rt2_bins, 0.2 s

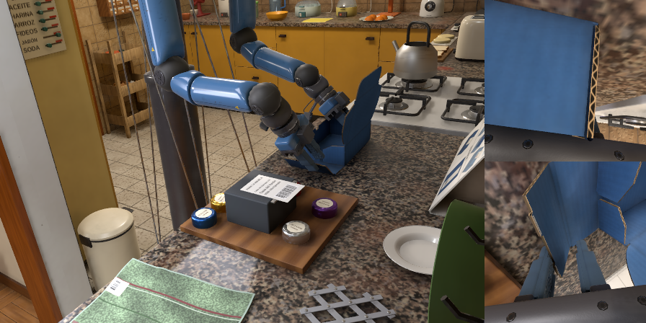R 494 -165 51, 35 43 -83, 2 88 47, 30. L 495 129 29, 73 0 -68, 0 100 0, 13. Base. Camera 921 -1085 542, -52 74 -43, 83 55 -8

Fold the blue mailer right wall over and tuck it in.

0 128 142 145 128 128 128 175 128 128 128 128 128 128 233 128 128 128
